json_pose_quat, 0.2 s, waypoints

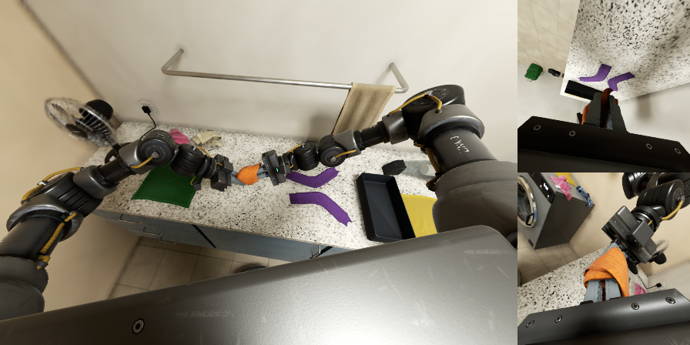R 457 -34 531, 0 94 -35, 53 29 80, 7. L 461 -12 508, 0 -70 -71, 100 0 0, 11. Base. Head -10 55. Camera 121 -12 1038, 56 -10 -82, -17 -98 0
{"right": {"position": [0.457, -0.034, 0.531], "rotation": [0.157, -0.225, -0.789, -0.550], "gripper": 0.007}, "left": {"position": [0.461, -0.012, 0.508], "rotation": [0.267, 0.654, 0.655, -0.268], "gripper": 0.011}, "base": [0.000, 0.000, 0.000], "head": [-0.174, 0.962]}

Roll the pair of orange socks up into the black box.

{"right": {"position": [0.458, -0.032, 0.530], "rotation": [0.157, -0.224, -0.789, -0.550], "gripper": 0.009}, "left": {"position": [0.460, -0.012, 0.508], "rotation": [0.269, 0.653, 0.654, -0.271], "gripper": 0.008}, "base": [0.000, 0.000, 0.001]}
